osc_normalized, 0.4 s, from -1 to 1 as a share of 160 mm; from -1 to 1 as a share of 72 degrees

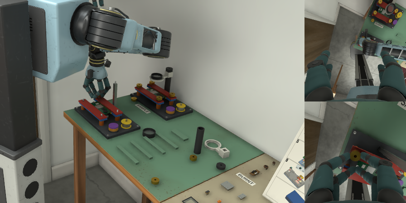R 384 34 69, 0 0 -100, 4 -100 0, 19, tips 18 -17 130, 19 18 131, -19 6 127, -19 -6 127. L 398 108 438, 0 0 -100, 0 -100 0, 112, tips 19 66 131, 19 -66 131, -19 -66 131, -19 66 131. Base. Camera -736 -825 759, 79 42 -45, 50 -86 8

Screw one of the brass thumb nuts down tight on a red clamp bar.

[0.056, 0.075, 0.000, 0.001, 0.003, -0.689, 0.93, 0.000, -0.006, 0.004, 0.000, 0.014, 0.007, 0.000, 0.014, 0.008, 0.000, -0.014, 0.008, 0.000, 0.000, 0.000, 0.000, 0.000, 0.000, -1.00, 0.000, 0.000, 0.000, 0.000, 0.000, 0.000, 0.000, 0.000, 0.000, 0.000, 0.000, 0.000, 0.000, 0.000, 0.000]
